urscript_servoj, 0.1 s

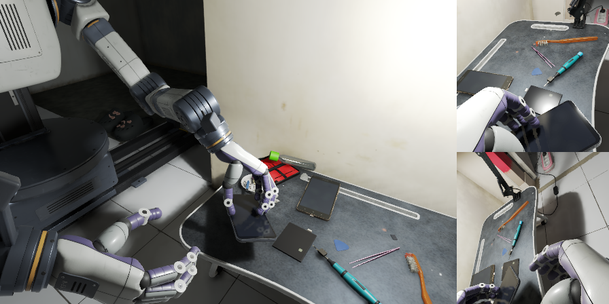R joints 48 21 -33 63 -99 52 -130, 721 -75 399, -4 96 -28, 91 -8 -41, 64, tips 15 10 125, 21 87 126, 4 91 125, -12 89 122, -27 89 109. L joints 45 6 -30 68 4 -72 78, 738 109 312, 23 -39 -89, -75 -66 10, 49, tips 17 -15 125, 21 -71 124, 3 -87 126, -13 -85 122, -27 -78 109. Torso joints 154. Camera 931 -235 692, -48 70 -53, 82 57 0
servoj([0.8370, 0.3668, -0.5700, 1.0928, -1.7302, 0.9079, -2.2689]) # right
rq_move(85) # right
set_thumb([0.015, 0.010, 0.125]) # right
set_index([0.021, 0.087, 0.126]) # right
set_middle([0.004, 0.091, 0.125]) # right
set_ring([-0.012, 0.089, 0.122]) # right
set_little([-0.027, 0.089, 0.109]) # right
servoj([0.7774, 0.1105, -0.5231, 1.1821, 0.0688, -1.2521, 1.3581]) # left
rq_move(124) # left
set_thumb([0.017, -0.015, 0.125]) # left
set_index([0.021, -0.071, 0.124]) # left
set_middle([0.003, -0.087, 0.126]) # left
set_ring([-0.013, -0.085, 0.122]) # left
set_little([-0.027, -0.078, 0.109]) # left
set_torso([0.154])

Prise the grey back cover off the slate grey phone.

servoj([0.7973, 0.3373, -0.5362, 1.0908, -1.6859, 0.8714, -2.2571]) # right
rq_move(90) # right
set_thumb([0.015, 0.012, 0.125]) # right
set_index([0.021, 0.085, 0.126]) # right
set_middle([0.004, 0.088, 0.125]) # right
set_little([-0.027, 0.091, 0.109]) # right
servoj([0.7498, 0.1904, -0.5048, 1.2839, 0.2527, -1.2093, 1.3993]) # left
rq_move(163) # left
set_thumb([0.016, -0.029, 0.122]) # left
set_middle([0.004, -0.078, 0.125]) # left
set_ring([-0.013, -0.083, 0.122]) # left
